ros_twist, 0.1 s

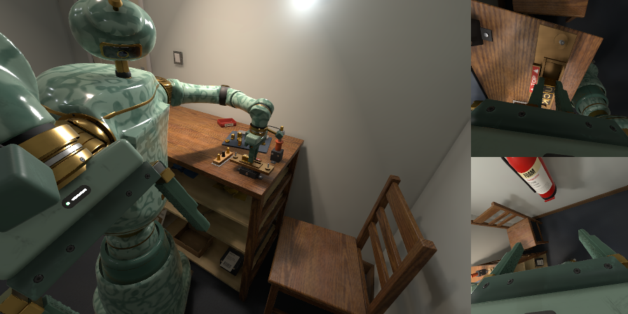R 327 -453 328, 58 -4 -81, -44 -85 -27, 110. L 468 199 83, -7 3 -100, -48 -88 0, 21. Base. Camera 390 -574 532, 1 86 -50, 100 3 6

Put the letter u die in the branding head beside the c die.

right_twist: {linear: {x: 0.000, y: 0.000, z: 0.000}, angular: {x: 0.00, y: 0.00, z: 0.00}}
right_gripper: {position: 0.110}
left_twist: {linear: {x: 0.000, y: 0.000, z: 0.000}, angular: {x: 0.00, y: 0.00, z: 0.00}}
left_gripper: {position: 0.031}
cmd_vel: {linear: {x: 0.000, y: 0.000}, angular: {z: 0.00}}
